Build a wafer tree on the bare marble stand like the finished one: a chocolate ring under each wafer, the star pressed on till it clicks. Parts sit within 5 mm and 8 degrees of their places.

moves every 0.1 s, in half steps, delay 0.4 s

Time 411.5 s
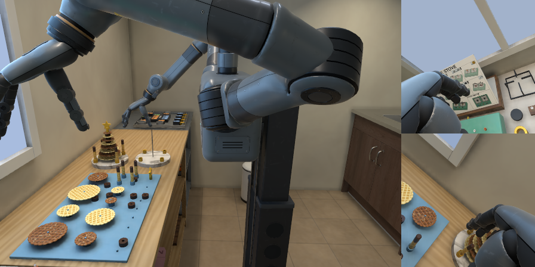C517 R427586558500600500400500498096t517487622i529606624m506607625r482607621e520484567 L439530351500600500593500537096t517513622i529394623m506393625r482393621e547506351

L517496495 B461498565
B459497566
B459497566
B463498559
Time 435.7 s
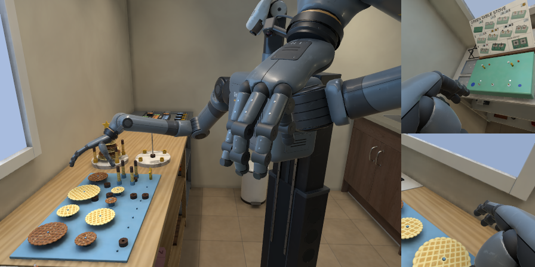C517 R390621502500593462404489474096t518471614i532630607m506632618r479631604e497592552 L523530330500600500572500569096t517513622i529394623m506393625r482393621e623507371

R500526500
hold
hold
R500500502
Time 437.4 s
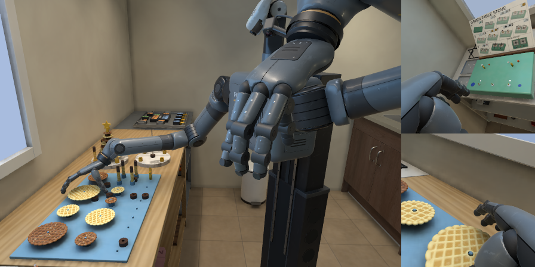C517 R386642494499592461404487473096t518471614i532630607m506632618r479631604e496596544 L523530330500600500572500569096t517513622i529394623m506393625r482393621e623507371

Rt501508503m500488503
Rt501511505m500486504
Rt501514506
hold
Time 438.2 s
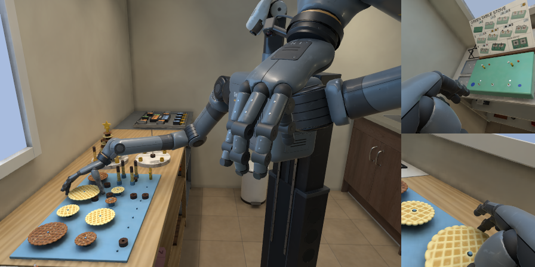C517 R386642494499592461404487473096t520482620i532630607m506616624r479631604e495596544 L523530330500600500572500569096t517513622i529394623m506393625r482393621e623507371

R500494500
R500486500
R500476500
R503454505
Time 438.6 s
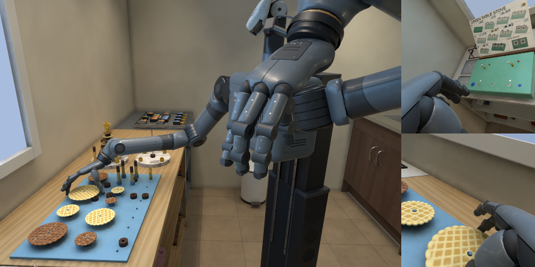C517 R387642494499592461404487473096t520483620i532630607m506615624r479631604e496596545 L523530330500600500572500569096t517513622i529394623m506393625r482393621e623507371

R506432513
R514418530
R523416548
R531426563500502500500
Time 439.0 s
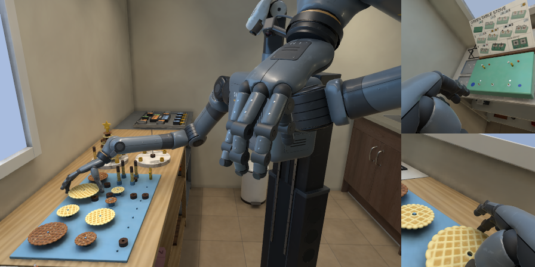C517 R387638494499592461404487473096t520484620i532630607m506615624r479631604e496595546 L523530330500600500572500569096t517513622i529394623m506393625r482393621e623507371

R535440574
R540456583500502498500
R541466589500504498500
R541472591
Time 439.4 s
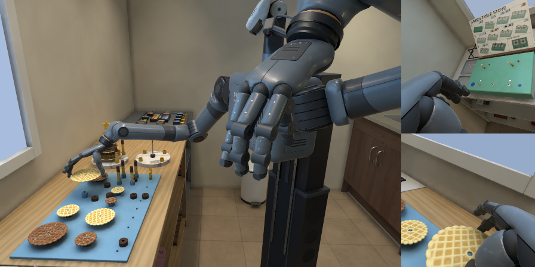C517 R390620502498592461404487474096t520484620i532630607m506615624r479631604e500591556 L523530330500600500572500569096t517513622i529394623m506393625r482393621e623507371

R541476591500502500500
R543478592500504500500
R542478594
R542478594500502498500
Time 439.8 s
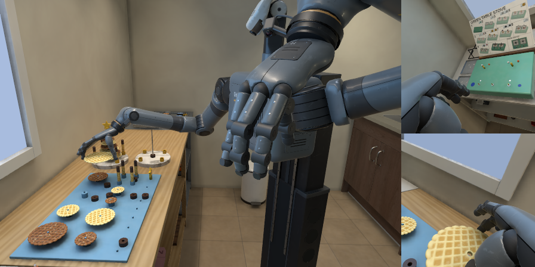C517 R397612518498592462404488476096t520484620i532630607m506615624r479631604e507588564 L523530330500600500572500569096t517513622i529394623m506393625r482393621e623507371

R543480592500504498500
R543480592502504500500
R543478592502504500500
R543478592500504498500
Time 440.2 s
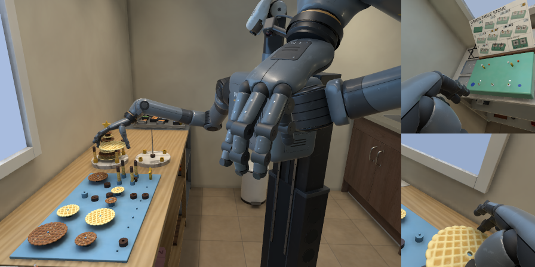C517 R407606542496592461403487479096t520484620i532630607m506615624r479631604e520583572 L523530330500600500572500569096t517513622i529394623m506393625r482393621e623507371

R541478591
R540478593500502500500
R542478594500504500500
R543480592500504498500
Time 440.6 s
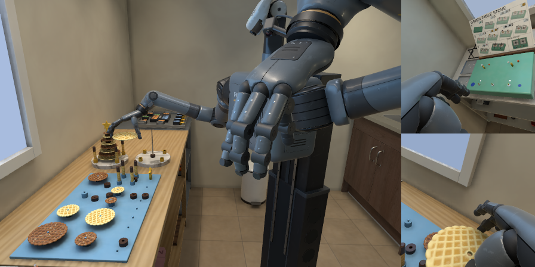C517 R415601560495592462403487481096t520484620i532630607m506615624r479631604e527581575 L523530330500600500572500569096t517513622i529394623m506393625r482393621e623507371

R543480592
R542484594502502500500
R542492594502504500500
R539508587
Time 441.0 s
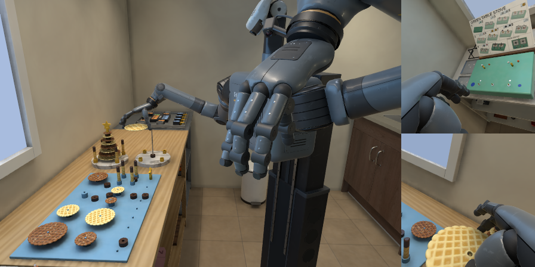C517 R425596583494592462402487484096t520484620i532630607m506615624r479631604e532577578 L523530330500600500572500569096t517513622i529394623m506393625r482393621e623507371

R534524578
R522536552
R510538524
R503524507
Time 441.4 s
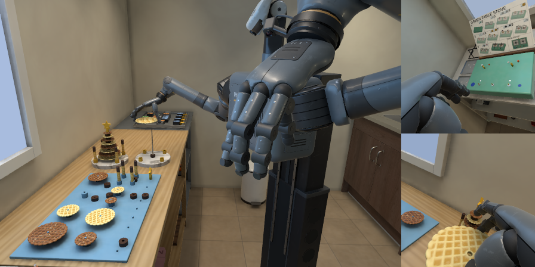C517 R433593601493592462402487486096t520484620i532630607m506615624r479631604e532574580 L523530330500600500572500569096t517513622i529394623m506393625r482393621e623507371

hold
R500500500
hold
R500500498
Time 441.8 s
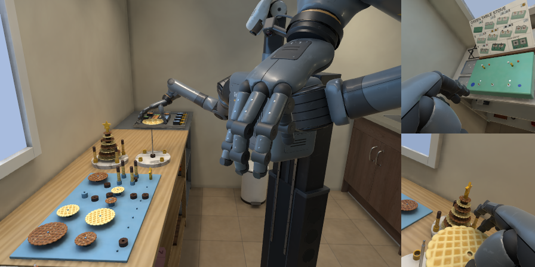C517 R438600614493592462402487486096t520484620i532630607m506615624r479631604e530573580 L523530331500600500572500569096t517513622i529394623m506393625r482393621e623507371

R501500482
R501500466
R501500454
R502498446
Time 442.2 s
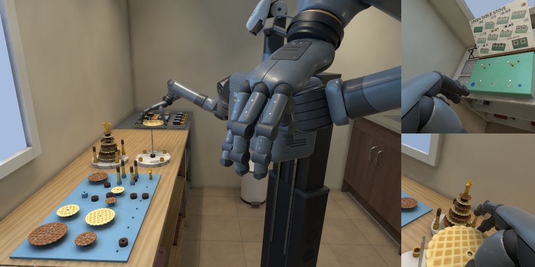C517 R438601614493593463402487486096t520484620i532630607m506615624r479631604e530573580 L523530330500600500572500569096t517513622i529394623m506393625r482393621e623507371

R503500442
R502502446
R500502458
R500506472
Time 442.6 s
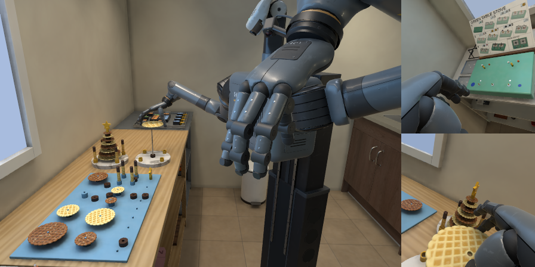C517 R438601604493593463402487486096t520484620i532630607m506615624r479631604e536577578 L523530330500600500572500569096t517513622i529394623m506393625r482393621e623507371

R500510486
R501512496
R500516500
R500518502
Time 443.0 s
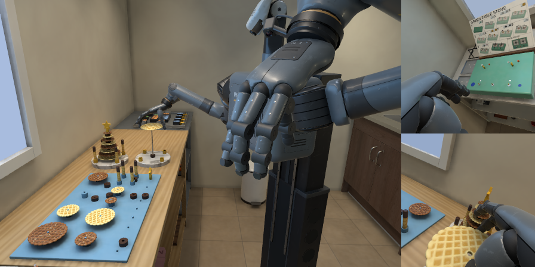C517 R439602595493593463402487486096t520484620i532630607m506615624r479631604e541580575 L523530330500600500572500569096t517513622i529394623m506393625r482393621e623507371

R500518500
R500520500
R500526500
R500532500
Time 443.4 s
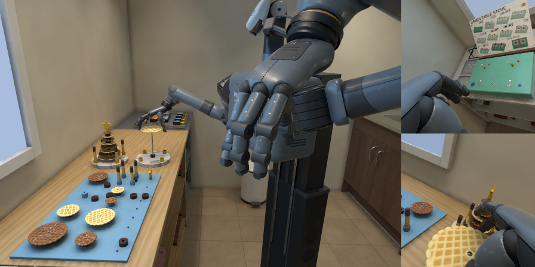C517 R439605594493593463402487486096t520484620i532630607m506615624r479631604e541581574 L523530330500600500572500569096t517513622i529394623m506393625r482393621e623507371

R500532500
R500528500
R500516500
R500506500
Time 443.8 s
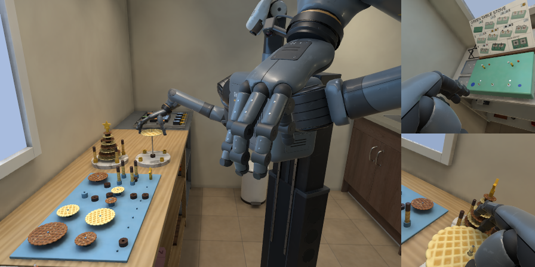C517 R439611594493592463402487486096t520484620i532630607m506615624r479631604e541583573 L523530330500600500572500569096t517513622i529394623m506393625r482393621e623507371

hold
hold
R500514502500502502500
R500532502
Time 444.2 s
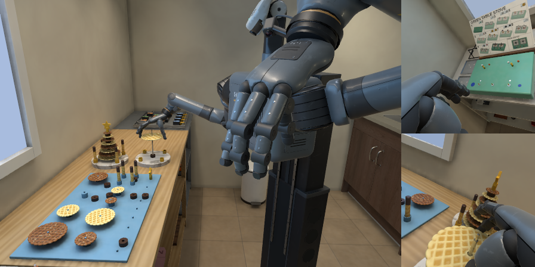C517 R439615594493592463402487486096t520484620i532630607m506615624r479631604e541584572 L523530330500600500572500569096t517513622i529394623m506393625r482393621e623507371

R500548500
R500556500
R500558500
R500558500
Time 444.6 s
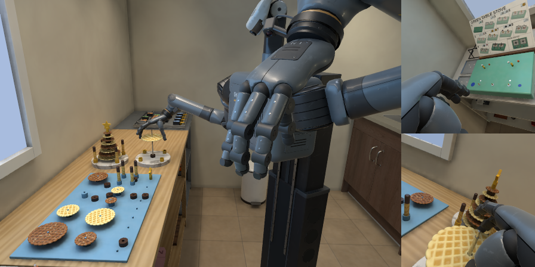C517 R439618594492592462402486487096t520484620i532630607m506615624r479631604e541585571 L523530330500600500572500569096t517513622i529394623m506393625r482393621e623507371

R500554500
R498548500
R500534500
R500518500
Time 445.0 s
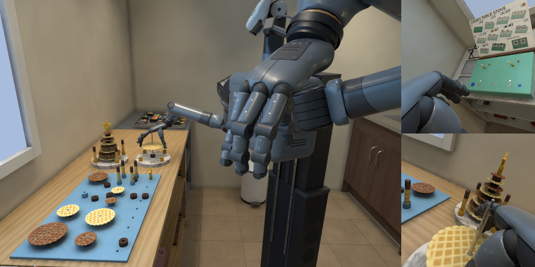C517 R439631594492592462402487487096t520484620i532630607m506615624r479631604e539588568 L523530330500600500572500569096t517513622i529394623m506393625r482393621e623507371

R500508500
hold
hold
hold
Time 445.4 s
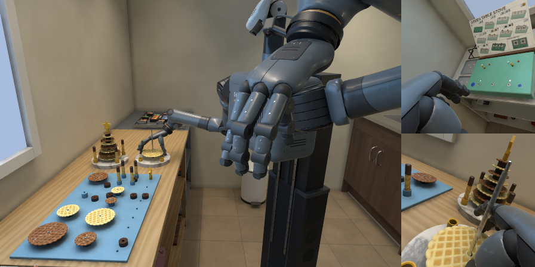C517 R439639594492592462402486487096t520484620i532630607m506615624r479631604e538590567 L523530330500600500572500569096t517513622i529394623m506393625r482393621e623507371

Rt500504502m500494502
Rt500501500m500500501
Rt500499499m500501499
Rt500498498m500501498
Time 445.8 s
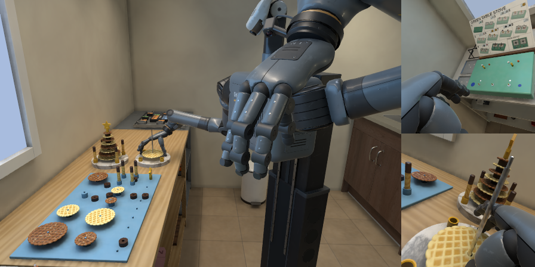C517 R439639594492592462402486487096t520484620i532630607m506615624r479631604e537590567 L523530330500600500572500569096t517513622i529394623m506393625r482393621e623507371

Rt500497497m500502498
Rm500503498
Rt500497497m500504498
Rt499494497m500504496
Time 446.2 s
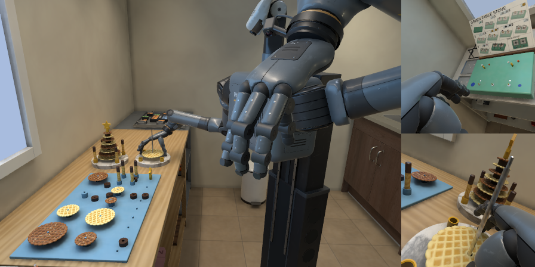C517 R439639594492592462402486487096t520483620i532630607m506617623r479631604e537590567 L523530330500600500572500569096t517513622i529394623m506393625r482393621e623507371

Rt498492495m500507492
Rt498492495m500507492
Rt498495496i500499501m500505494r500499501
Rt499496497i500497502r500498502
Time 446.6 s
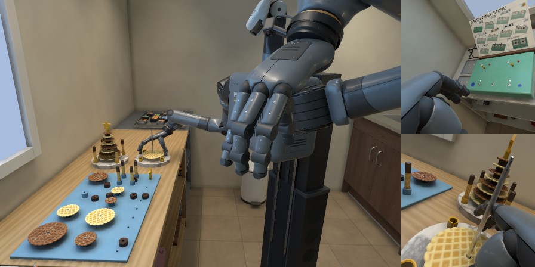C517 R439639594492592462402486487096t519478617i532630607m506620620r479631604e537590567 L523530330500600500572500569096t517513622i529394623m506393625r482393621e623507371

Ri500496503m500500499r500496503
Rt500498498i500496503r500496504
hold
hold
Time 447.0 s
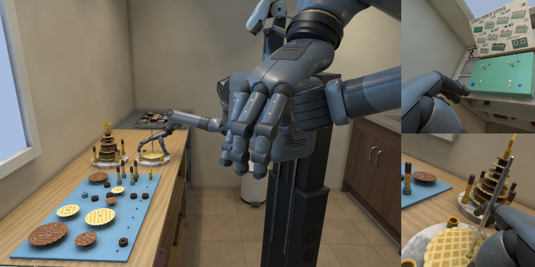C517 R439639594492592462402486487096t517470612i532629607m506627613r480631604e537590567 L523530330500600500572500569096t517513622i529394623m506393625r482393621e623507371

R499476504
R499448508
R496424510e509474522
R495408505
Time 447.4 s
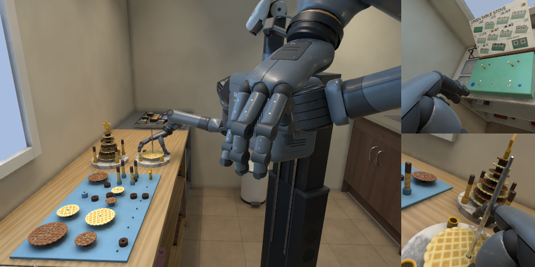C517 R439639594492592462402486487096t517468610i531625610m506626612r480626608e537590567 L523530330500600500572500569096t517513622i529394623m506393625r482393621e623507371

R486406484500502498500
R476416462501502496500
R465438436501502494500
R460460417501502494500
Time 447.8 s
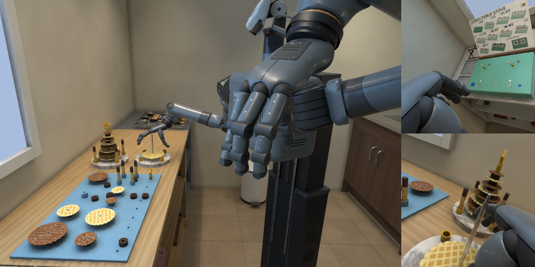C517 R438626596492592463402486487096t517468610i531625610m506626612r480626608e539587569 L523530330500600500572500569096t517513622i529394623m506393625r482393621e623506371

R459482409501502496500
R461496409501502496500
R471502429
R479502452500502498500
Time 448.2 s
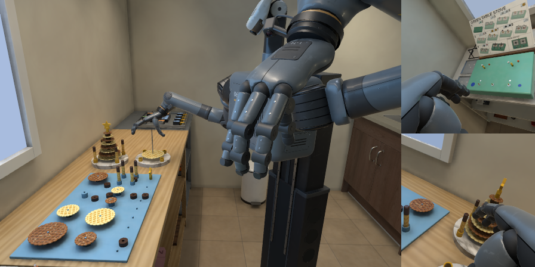C517 R432609583495593464401491489096t517468610i531625610m506626612r480626608e539583573 L523530330500600500572500569096t517513622i529394623m506393625r482393621e623506371

R490502476
R497500493
hold
hold
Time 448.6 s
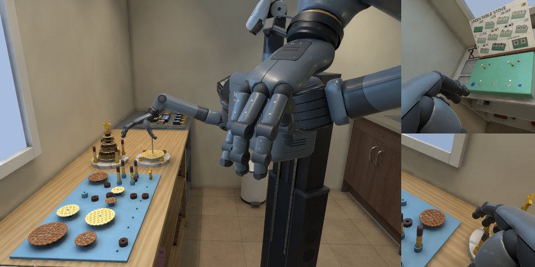C517 R425609567497594465401493490096t517468610i531625610m506626612r480626608e536585571 L523530330500600500572500569096t517513622i529394623m506393625r482393621e623506371

hold
Rt500502501i500498503m500492502r500498501
Rt500507506i499492508m500462504r502476507
Rt499512509i498485511m500431487r506436499
Rt500516510i498483510m500431468r506423473
Rt500513507i499487507m500456462r504441456
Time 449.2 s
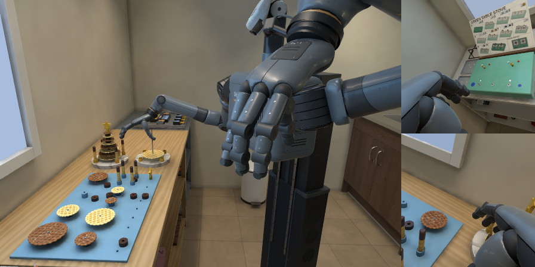C517 R425609566497594465401493491096t517468610i531625610m506626612r480626608e536585571 L523530330500600500572500569096t517513622i529394623m506393625r482393621e623506371

Rm500484477
Rr500494482
Rm500498495r500499493
R499498496t500502501i500497501r500500494
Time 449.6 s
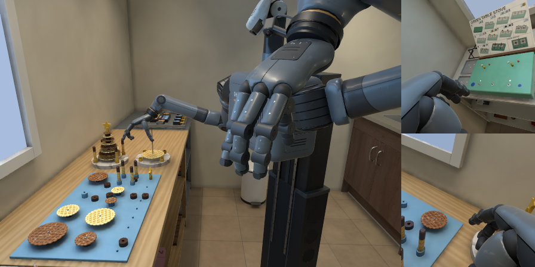C517 R425609566497594465401493491091t517479619i530612621m506561602r485566608e536585571 L523530330500600500572500569096t517513622i529394623m506393625r482393621e623506371

R491496478t499507502i499492501
R482494457t500511501i499489500
R472502435500500498500t500513501i499490499
R466512418
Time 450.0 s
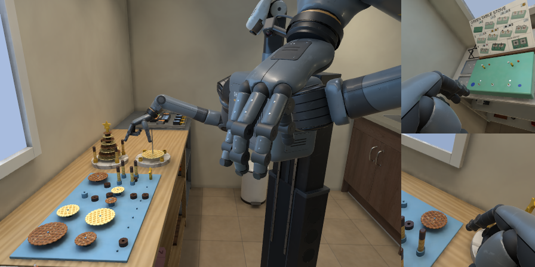C517 R425609566497594465401493491070t517487622i529604624m506545579r487541571e536585571 L523530330500600500572500569096t517513622i529394623m506393625r482393621e623506371

R463518411501502496500i500494499
R463520409501504496500t500504498i500494500
R463524411501504496500t499508499i499494500
R463526413501502496500t500504500i500496500
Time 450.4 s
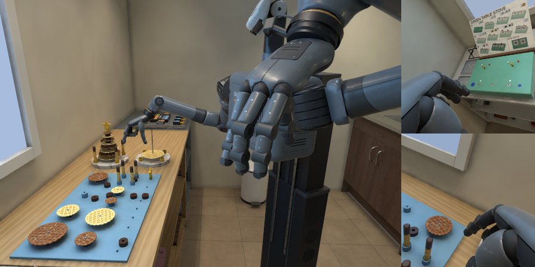C517 R420609555498594465401494490051t517500625i528590625m506543575r487540567e531587570 L523530330500600500572500569096t517513622i529394623m506393625r482393621e623506371

R463526413501502496500t500505500
R465528414501502496500t500507500i499492500m500500499
R465528414501502496500t500501500i500499500
R465528414501504496500t500504500i500495500
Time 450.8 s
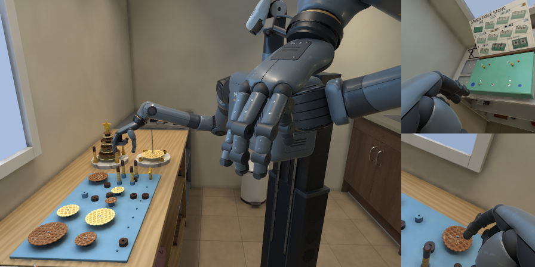C517 R414614537500594466400497492042t517506623i527584625m506543575r487540566e525590567 L523530330500600500572500569096t517513622i529394623m506393625r482393621e623506371

R464534416501504494500t500498500i500503500
R466538418t500499500
R468544422500502498500
R472548433500502498500
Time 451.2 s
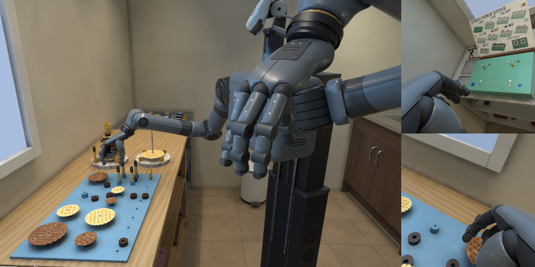C517 R405621515503594467400502494033t517512623i526579625m506544575r487540566e511595557 L523530330500600500572500569096t517513622i529394623m506393625r482393621e623506371

R482546457i500501500
R491538478
R499520494
hold
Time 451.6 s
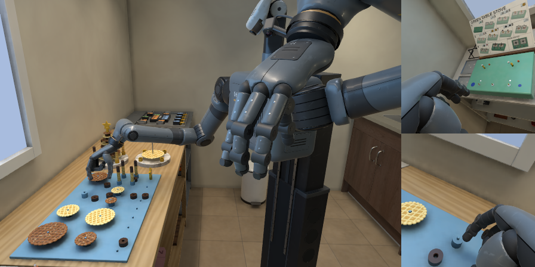C517 R398630497506594467400505496035t517511623i527581625m506543575r487540566e502598546 L523530330500600500572500569096t517513622i529394623m506393625r482393621e623506371

R500500502
R500500500
R500502498t500503500i500497500
R499510494t500508500i499492500
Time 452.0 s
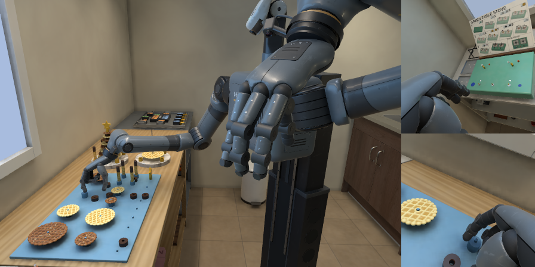C517 R397637493506594467400505496036t517511623i527582625m506543575r487540566e501599544 L523530330500600500572500569096t517513622i529394623m506393625r482393621e623506371

R498520488t500512500i499488500
R498526488t500511500i499488500
R498526490t500509500i499489500
R499522494t500508500i500495500
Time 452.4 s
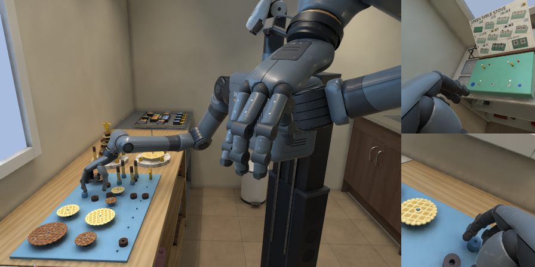C517 R397637492506594467400505496035t517511623i527582625m506543575r487540566e501599544 L523530330500600500572500569096t517513622i529394623m506393625r482393621e623506371

R500514498t500502500i500496500
R502508500t500499500
Rt500502499i499494498m500500499r500500499
Rt501507498i499491497m500500497r500500497
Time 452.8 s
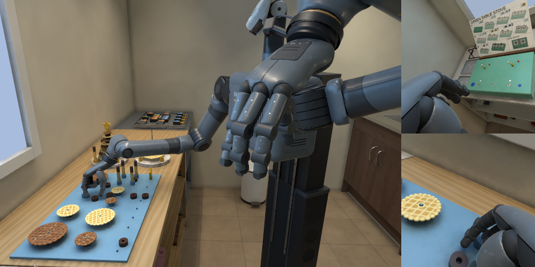C517 R396642490506594467400505496015t517524624i525566625m506543575r487540566e501600541 L523530330500600500572500569096t517513622i529394623m506393625r482393621e623506371

Rt501508498
Rm500500497r500500497
Rt501509498i499492498m500500497r500500497
Rm500500497
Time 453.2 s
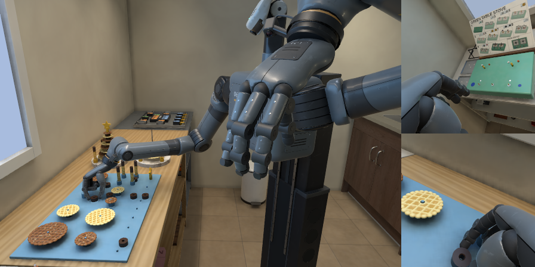C517 R396644490506594467400505496013t517525623i525564625m506544574r487540566e501600541 L523530330500600500572500569096t517513622i529394623m506393625r482393621e623506371

Rt501510498i499491498m500500497r500500497
Rm500500497r500500497
hold
Rm500500497r500501497
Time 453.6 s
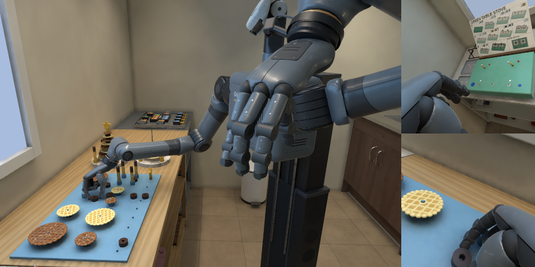C517 R397644490506594467400505496012t517525623i525564624m506544571r487541563e501600541 L523530330500600500572500569096t517513622i529394623m506393625r482393621e623506371

R500496502
R500490502
R500482500m500501498r500501499
R502474500
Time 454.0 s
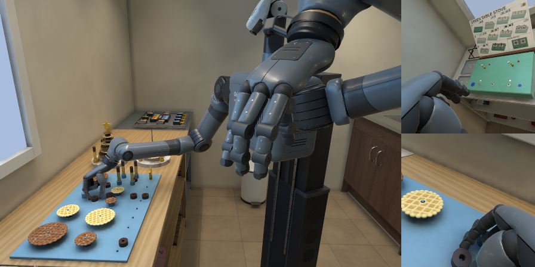C517 R397644490506594467400505496012t516525623i525563625m506544567r487541559e501600541 L523530330500600500572500569096t517513622i529394623m506393625r482393621e623506371

R503450505
R506426515
R513416532
R520416554
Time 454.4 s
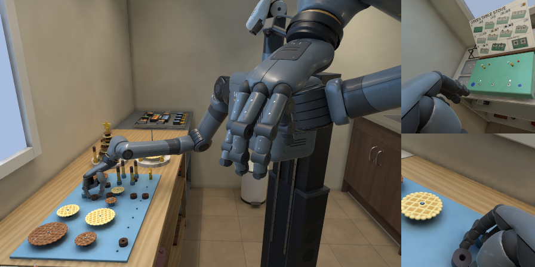C517 R397642490506594467400505496012t516526623i525564625m506544565r487542557e501600541 L523530330500600500572500569096t517513622i529394623m506393625r482393621e623506371

R527430571
R534444584
R536460593500500498500
R536470597
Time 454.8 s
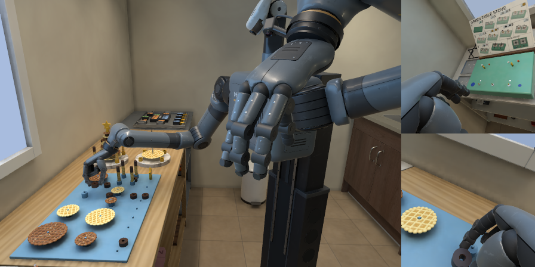C517 R398627494506594467400505497012t516526623i525564625m506545563r486542556e501598546 L523530330500600500572500569096t517513622i529394623m506393625r482393621e623506371

R535476599
R537480599
R537482601502500500500
R537480601
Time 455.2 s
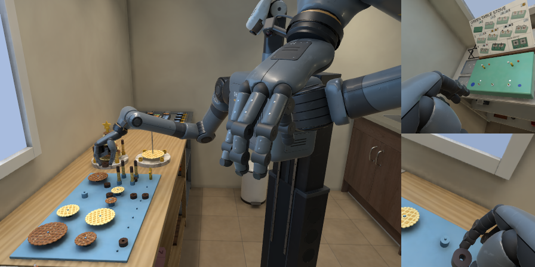C517 R405614514506594467400505497012t516526623i525564625m506545563r486542556e510593559 L523530330500600500572500569096t517513622i529394623m506393625r482393621e623506371

R537480599
R537482599
R537482599
R537482599
